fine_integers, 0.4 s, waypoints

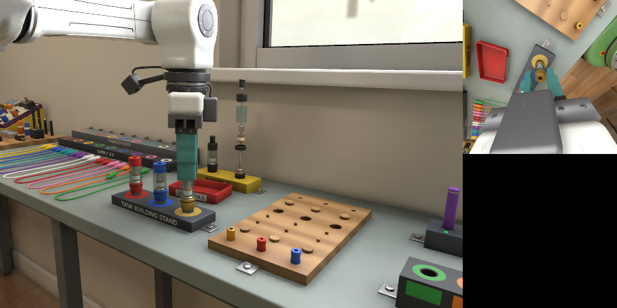R 656 333 90, -1 0 -100, -73 -68 0, 30. Base. Camera 277 -80 246, 74 63 -23, 65 -76 2
65645,33337,9007,28781,-12563,-113,2963,0,0,0

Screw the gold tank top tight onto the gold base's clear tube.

65651,33307,9010,31380,1534,-102,2963,8,-19,0
